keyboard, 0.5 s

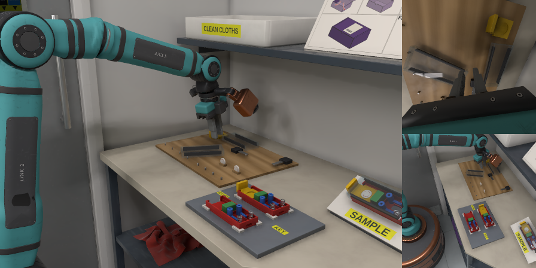R 46 417 1296, 18 98 11, 61 -20 77, 20. Camera 482, -1 31 95, 100 2 0

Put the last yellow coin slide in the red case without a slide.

> a15 f6 w90 i5 e19
